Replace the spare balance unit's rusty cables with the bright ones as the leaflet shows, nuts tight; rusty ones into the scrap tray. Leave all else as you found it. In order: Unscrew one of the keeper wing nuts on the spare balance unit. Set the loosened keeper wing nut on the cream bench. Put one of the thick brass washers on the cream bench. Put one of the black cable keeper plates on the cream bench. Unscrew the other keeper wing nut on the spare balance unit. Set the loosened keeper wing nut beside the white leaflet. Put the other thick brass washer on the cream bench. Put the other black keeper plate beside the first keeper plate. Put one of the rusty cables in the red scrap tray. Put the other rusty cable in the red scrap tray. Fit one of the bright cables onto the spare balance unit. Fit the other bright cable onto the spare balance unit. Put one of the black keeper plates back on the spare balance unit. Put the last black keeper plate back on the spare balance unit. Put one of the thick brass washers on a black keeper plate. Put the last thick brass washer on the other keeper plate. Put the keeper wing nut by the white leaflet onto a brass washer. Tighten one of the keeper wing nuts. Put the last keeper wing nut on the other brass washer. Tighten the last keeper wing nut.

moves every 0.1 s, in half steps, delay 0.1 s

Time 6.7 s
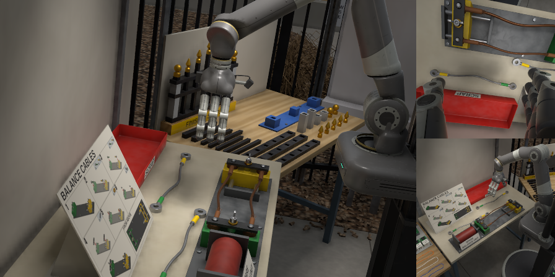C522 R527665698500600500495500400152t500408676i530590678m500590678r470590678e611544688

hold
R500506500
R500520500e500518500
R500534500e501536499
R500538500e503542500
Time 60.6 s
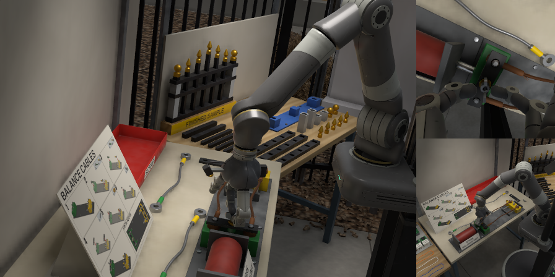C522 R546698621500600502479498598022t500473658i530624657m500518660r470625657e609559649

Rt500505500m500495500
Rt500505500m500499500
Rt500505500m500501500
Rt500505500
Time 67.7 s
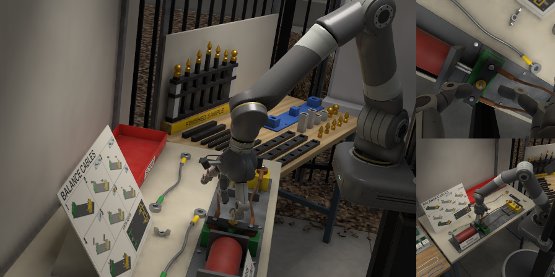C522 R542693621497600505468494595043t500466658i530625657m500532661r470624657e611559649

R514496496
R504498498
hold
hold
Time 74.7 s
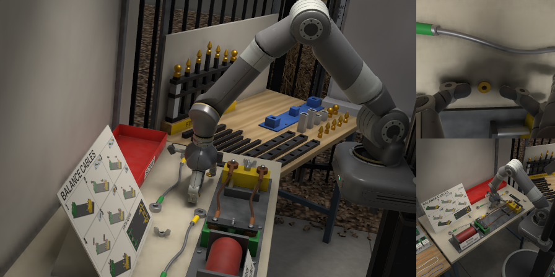C522 R522721694502600509516491598049t500463658i530624658m500535660r470624658e579574669

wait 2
R500498500
R501482499
R502464494
R507450480
R513446461
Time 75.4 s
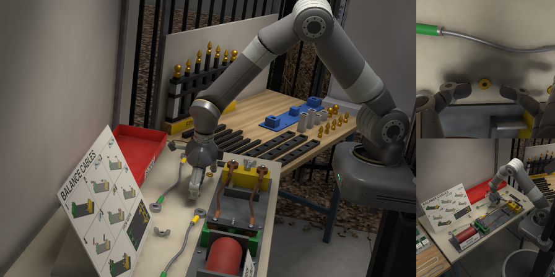C522 R523717693501600509516491598048t500463658i530624658m500535660r470624657e582572668

R520454432497500500500
R528466408
R532474397497500500500
R533476393
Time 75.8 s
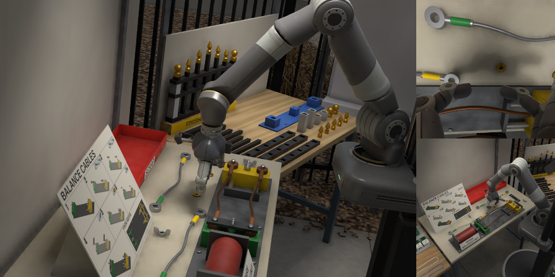C522 R527707679501600507516493598048t500463658i530624658m500535660r470624657e592565663

R533474393497498500500
R533474393496498499500
R533474393496500499500
R532476395
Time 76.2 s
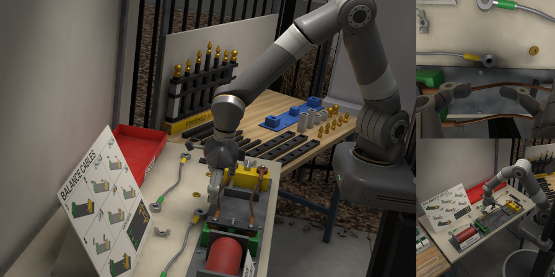C522 R534702658500600505515495599048t500463658i530624658m500535660r470624657e603560656

R531476399496500499500
R528478408
R524480422
R520484438497500500500
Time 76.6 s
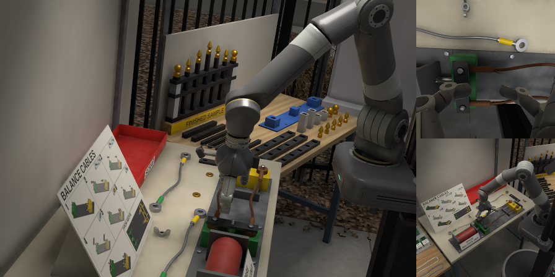C522 R542696632500600503516497599048t500463658i530624658m500535660r470624657e611558650

R513490455
R508494473
R505496486
hold
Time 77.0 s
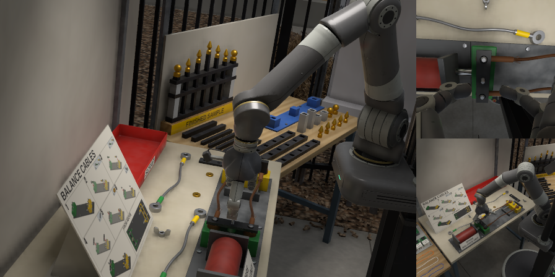C522 R545693622500600502516498599048t500463658i530624658m500535660r470624657e614558648

hold
hold
R500512500t500504500m500495500
R500526500
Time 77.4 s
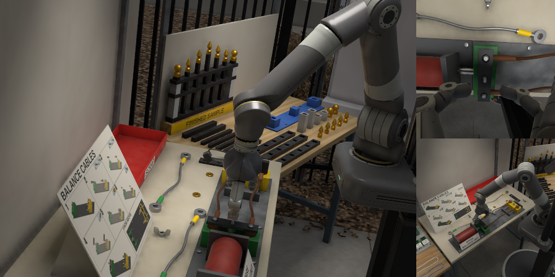C522 R546693621500600502516498599048t500463658i530624658m500535660r470624657e614558648

R500534500t500504500m500495500
R500536500t500505500m500495500
R501532501t500506500m500495500
R500524503m500495500
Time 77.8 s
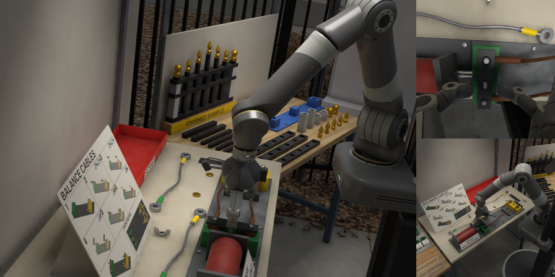C522 R546700621500600502516498599039t500467658i530624658m500529660r470624657e610561645

R499512501t500504500m500495500
R500506500t500503500m500495500
Rt500503500m500495500
Rt500499500m500495500
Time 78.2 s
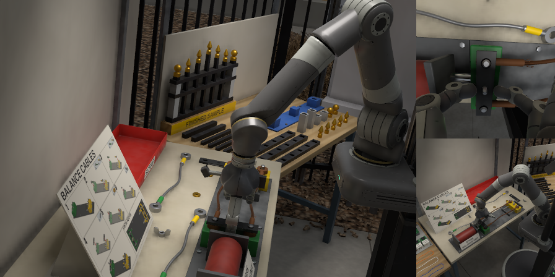C522 R546704621500600502516498599028t500472658i530624658m500523660r470624657e609562644

Rt500501499m500496498
Ri500498502r500497503
Rt500504499i500496503m500495498r500495504
R500498500t500504499
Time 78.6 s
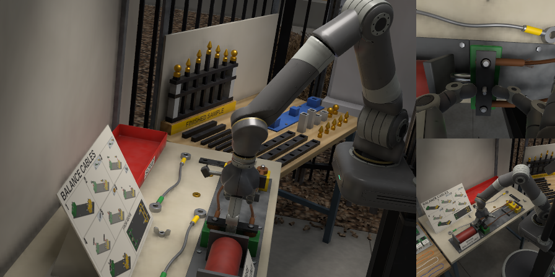C522 R546704621500600502516498599025t500472658i530624658m500521660r470624657e609562644

Rr500498502
Ri500496503m500495498r500497502
R500500500t500504498i500496503m500494497r500496503
R500498500i500495504m500493497r500497502
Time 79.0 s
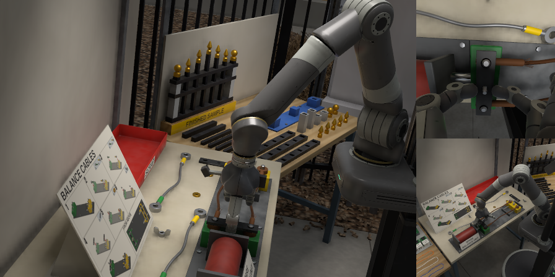C522 R546703621500600502516498599024t500474658i530619662m500521660r470618662e609562644

Rt500505498i500496503m500492497r500496503
R500498500i500496503m500491497r500496503
Rt500506498i500496503m500490496r500495503
R500496500
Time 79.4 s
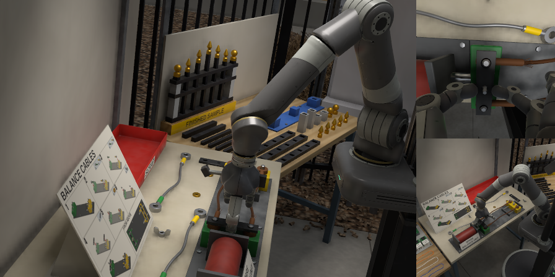C522 R546703621500600502516498599024t500474658i530614666m500521660r470614666e609562644

Rt500508497i500497502m500488495r500497502
Rt500508496i500497502m500487494r500498502
R500494500
R500488500t500509496i500496502m500485492r500497502
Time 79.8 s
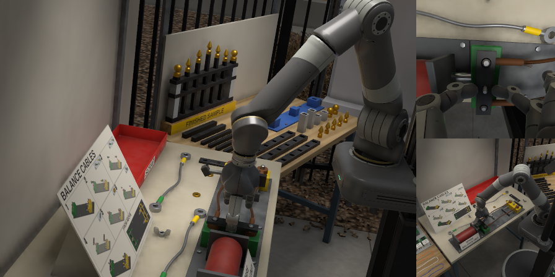C522 R546703621500600502516498599024t500474658i530610668m500521661r470610668e609562644

R500480500
R500476500t500510495i500496502m500484491r500497501
R500472500t500511495m500483491r500497502
R500472500t500511494i500497502m500482490r500496502
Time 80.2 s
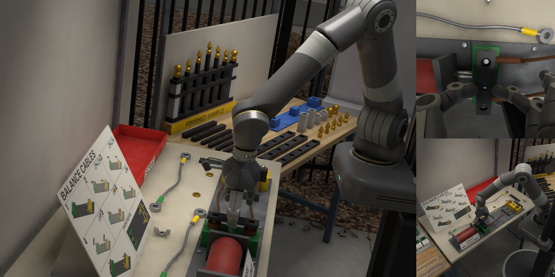C522 R546699621500600502516498599023t500474659i530606670m500521661r470607670e611560646

R500478500
R500486500t500512494i500497502m500481490r500496502
Rt500513494i500497502m500480489
Rt500513493i500497502m500480488r500497502
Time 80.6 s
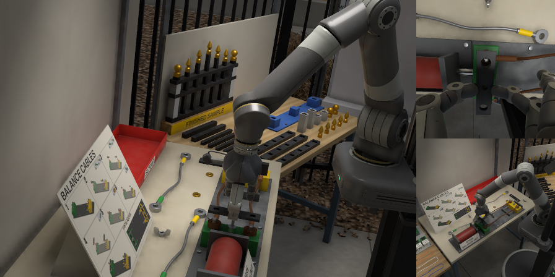C522 R546694621500600502516498599023t500474659i530603672m500521661r470603672e613558647

R500498500t500514493i500497502m500479488r500497502
Rt500514492i500497502m500478487r500497502
R502498504t500515492i500497501r500497501
R501498523i500497501m500477486r500497501
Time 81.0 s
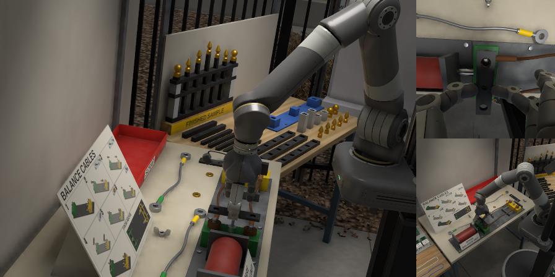C522 R546694621500600502516498599023t500474659i530600674m500521661r470599674e613558647

R498498544
R497496570i500497501r500498501
R498496589501500499500
R497496606
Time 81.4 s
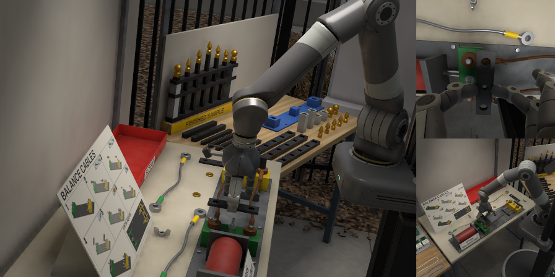C522 R545694633500600502515498599023t500474659i530596676m500521661r470596675e613557652

R495496621503500500500
R496496628
R498496629
R496496628503500500500
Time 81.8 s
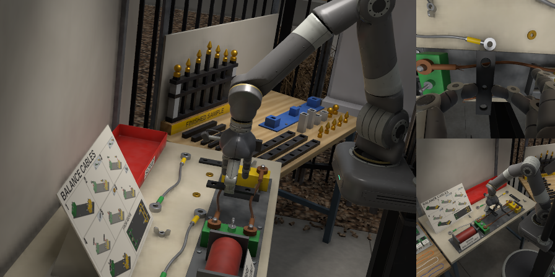C522 R544693660500600503515497599023t500474659i530595676m500521661r470596676e613554661

R496496628
R496496628504500498500
R498496629
R496498628
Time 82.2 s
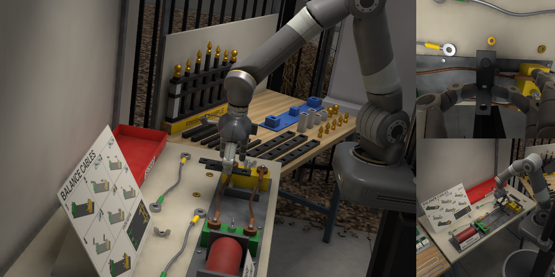C522 R543693689501600504515495599023t500474659i530595676m500520661r470596676e611553670

R494496628504502501500
R495496629
R496496628503500500500
R496498628503500500500
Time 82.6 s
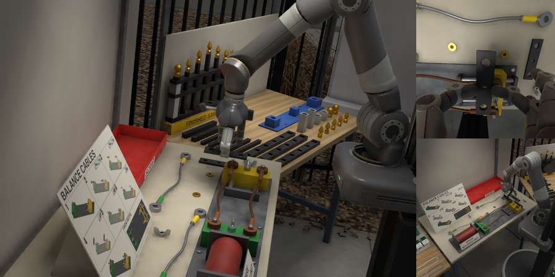C522 R542693718501600506516494599023t500474659i530595676m500520661r470596676e605555678

R495504626503500500500
R497524621503500500500
R500548609504500501500
R498572578
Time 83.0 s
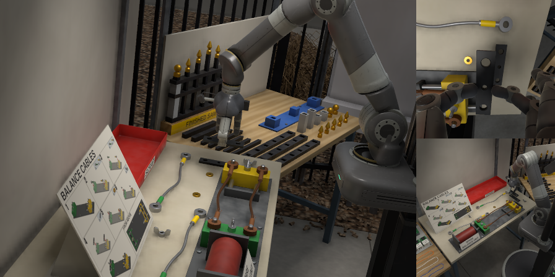C522 R541695743502600507515493599023t500474659i530595676m500520661r470596676e595561689

R497584548
R499578523
R499562507
R500540497
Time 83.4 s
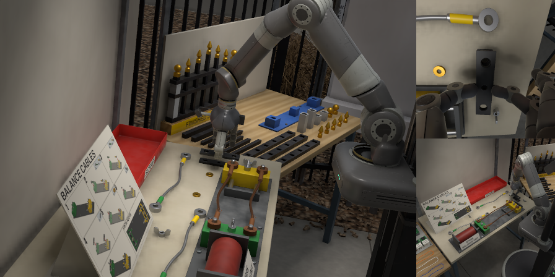C522 R540712756502600508515492599023t500474659i530595676m500520661r470596676e584571699

R501522496
R500508497
hold
hold
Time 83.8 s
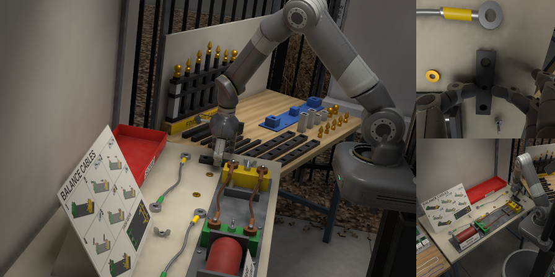C522 R540718756501600508515492598023t500474659i530595676m500520661r470596676e581574701

R499500499t500512494m500482490r500499500
Rt500504498m500493497
Rt500499500m500501500r500501500
Rt500497500m500502500r500501500
R501500499t500496500m500504500
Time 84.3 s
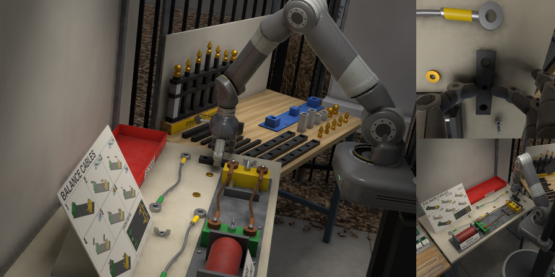C522 R540719756501600508515492598024t500474659i530595676m500521661r470596676e581574701

Rt500494500i500504498m500507500r500503498
Rt500497499i500515492r500516491
Ri500517491m500504499r500517490
Rt500501499i500520487m500501499r500516490
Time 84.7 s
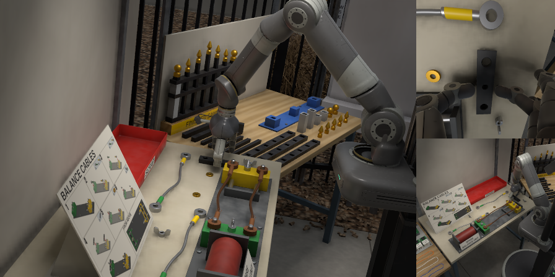C522 R540719755501600508515492598034t500469658i530603672m500527661r470604671e581574701

Ri500516489r500514490
Ri500512491r500511491
Ri500507494r500509493
hold
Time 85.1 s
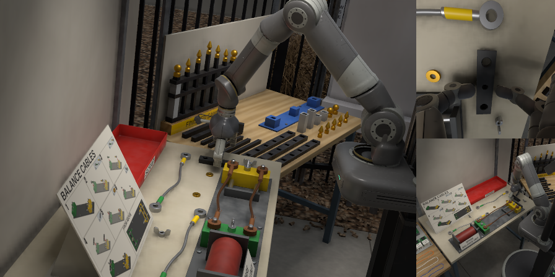C522 R540719755501600508515492598034t500470658i530622659m500527660r470621660e581574701

hold
hold
hold
R500496500i500501500
R500480500
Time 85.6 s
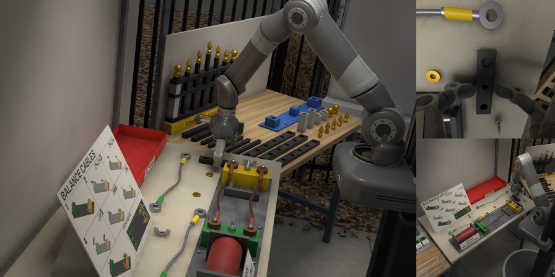C522 R540719755501600508515492598034t500470658i530624657m500527660r470625657e581574701

R500462497
R499444483501494499500
R499436465501486499500
R497448431501476499500
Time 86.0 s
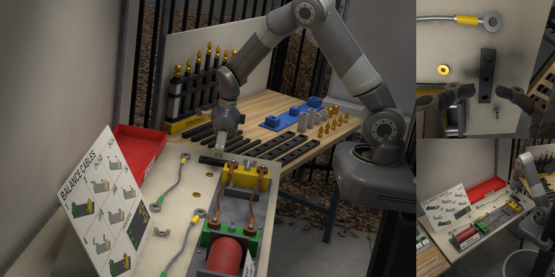C522 R540709753501600509512491599034t500470658i530625657m500527660r470625657e585570697

R495466403501464499500
R493480387501458499500
R494490383503456500500
R496494381503456500500
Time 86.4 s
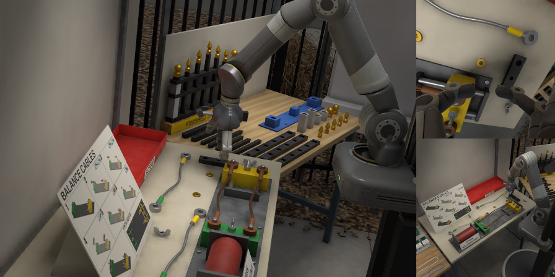C522 R539702734498599510488490599034t500470658i530625657m500527660r470625657e595561687

R494494380501456499500
R494494380500456500500
R494496380501456501500
R496494381501454501500
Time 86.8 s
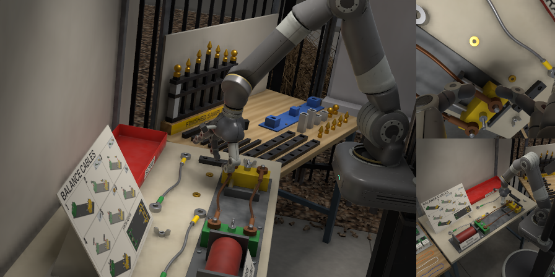C522 R538700704493599511451487586034t500470658i530625657m500527660r470625657e602557677

R494494383500456500500
R493494381500456500500
R493494381501456501500
R494494383500456503500
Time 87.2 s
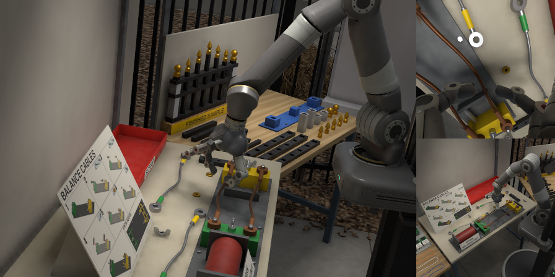C522 R537699677489599510424485564034t500470658i530625657m500527660r470625657e607555670

R494494383499456501500
R495494388499458501500
R496494395500460503500
R496494411500466503500
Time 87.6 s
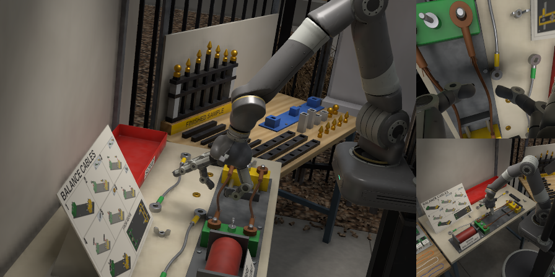C522 R536698651485599506408484535034t500470658i530625657m500527660r470625657e609555664

R496496429499474501500
R497498449497480500500
R498498466499486501500
R499500483
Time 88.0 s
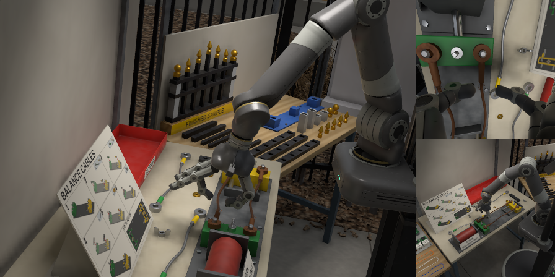C522 R535697637483598503403483516034t500470658i530625657m500527660r470625657e609556660

hold
hold
R501498501
R501500501t500504500m500496500
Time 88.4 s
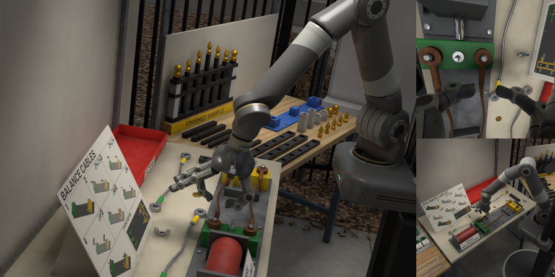C522 R535697635482598503403482515034t500470658i530625657m500527660r470625657e609556659

R500512500t500505500m500495500
R500526500m500495500
R500536500t500503500m500495500
R500540500500498500500t500503500m500495500
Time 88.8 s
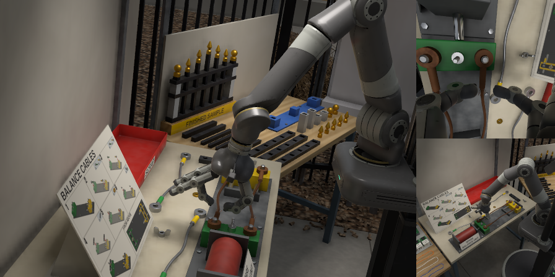C522 R535700635482598503403482515026t500474658i530625657m500523660r470625657e607557658

R500534500m500495500
R501526501t500503500m500495500
R501514501t500504500m500495500
R501506501t500504500m500495500
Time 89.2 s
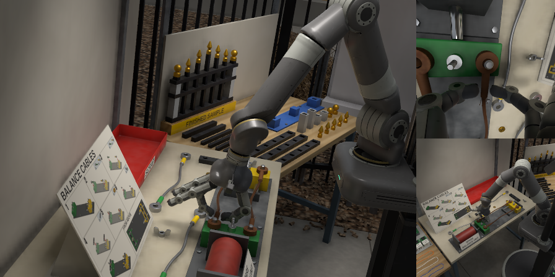C522 R535708635483598503403482514017t500477658i530625657m500517660r470625657e603560656

Rt500504500m500495500
R500500500t500504500m500500499
Rt500501500m500501500
Rt500504497i500498502m500492496r500498501
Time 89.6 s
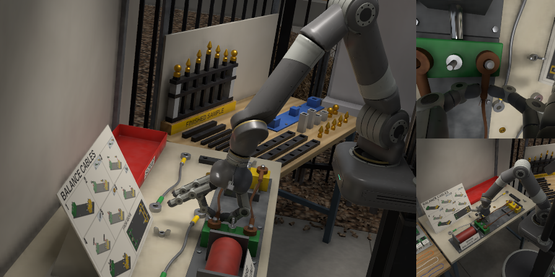C522 R535708635482598502403482514010t500480658i530625657m500514660r470625657e602561655

Rt500508494i500494505m500483491r500495504
Rt500512492i500493506m500478486r500493506
R500498500t500511493i500492506m500480488r500492506
Rt500512493i500492506m500480488r500492506
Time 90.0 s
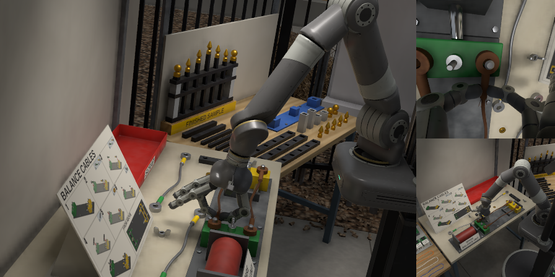C522 R535708635482598502403482514006t500482657i530620661m500512659r470620660e602561655

Ri500492506r500492506
R500498500t500513493i500492505r500492505
R500496500i500492505r500492505
Ri500492505r500492505
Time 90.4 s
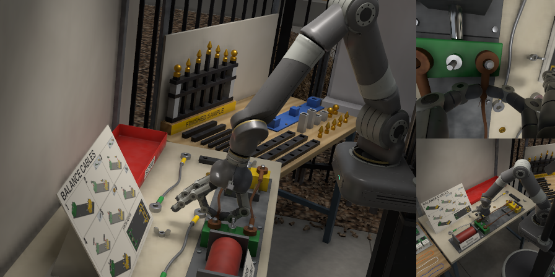C522 R535708635482598502403482514006t500482657i530609669m500511659r470609669e602561655

Ri500492505r500492505
R500498500i500492505r500492505
hold
R500496500
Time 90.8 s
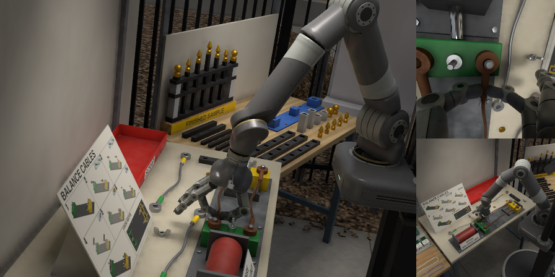C522 R535708635482598502403482514005t500482657i530601674m500511659r470601674e603560656

R500492500
R500488500i500500499
R500480500
R500472500
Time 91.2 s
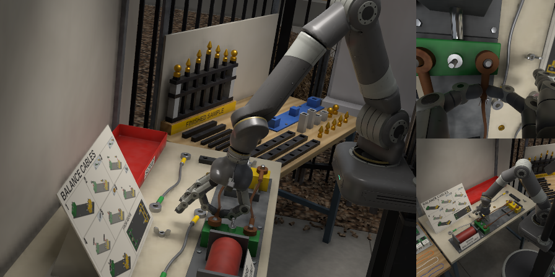C522 R535706635482598502403482514005t500482657i530598675m500511659r470598675e604560656

R500470500i500497501
R503472500
R500478500
R500484500
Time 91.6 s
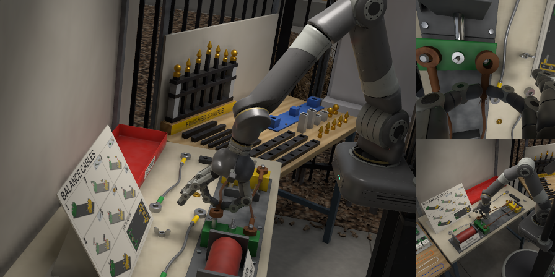C522 R536699635482598502403482514005t500482657i530596676m500511659r470598675e607557659

hold
hold
hold
R497496516504482498500
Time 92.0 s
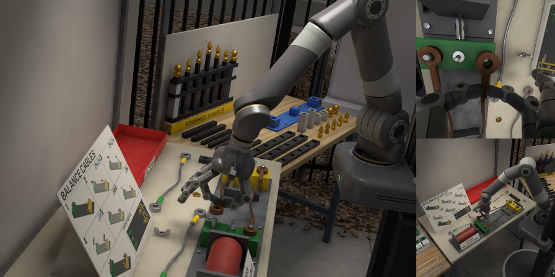C522 R535698635482598502403482514005t500482657i530595676m500511659r470598675e609556659

R494498534508460499500
R493516550510448504500
R495536554510444504500
R495556541509456502500
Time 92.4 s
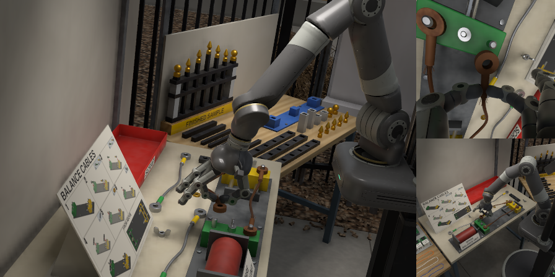C522 R534700643480598503403481482005t500482657i530595676m500511659r470598675e607556663

R496570526506474502500
R499566513503488503500
R502552504
R501534501500500500500
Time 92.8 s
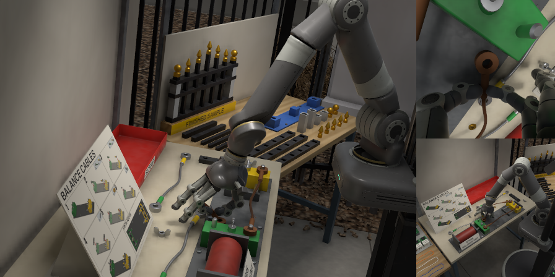C522 R533715648479598502409481464005t500483657i530595676m500511659r470598675e598561662

R500520500
R501510501
hold
hold
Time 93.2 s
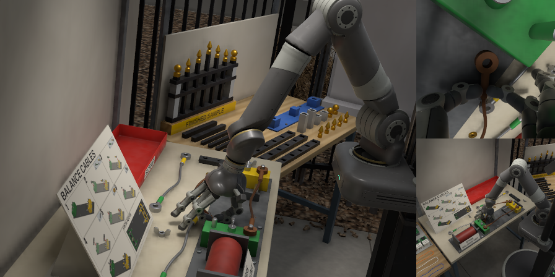C522 R533719648479598503409481464005t500483657i530595676m500511659r470598675e594565660

hold
hold
Rt500506497m500489495
Rt500499500m500499500
Rt500498500m500501500
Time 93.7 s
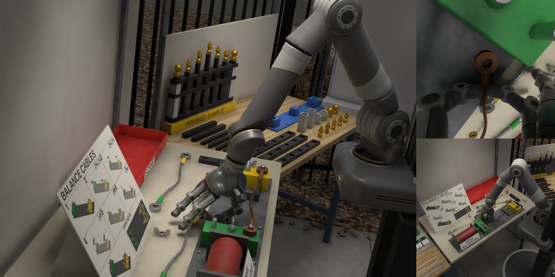C522 R533719648479598503409481464005t500482657i530595676m500511659r470598675e594565660

Rt500497500m500503499
R500500500t500496500m500504499
Rt500492500i500508496m500510500r500508496
Rt500489501i500517491m500514500r500515491
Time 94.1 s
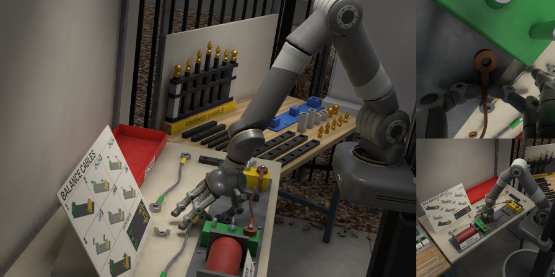C522 R533719648479598503409481464009t500480657i530595676m500513659r470598675e594564660

Rt500492501i500517491m500512501r500514491
Ri500516490r500511492
Rt500498500i500514489r500511491
Ri500511491r500511491
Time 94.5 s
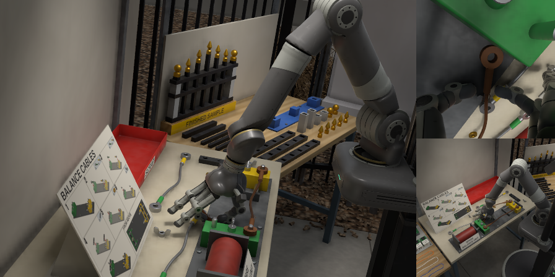C522 R533719648479598502409481464031t500471658i530611668m500526660r470611668e594565660

Rr500509493
Ri500504497
Rr500502498
hold
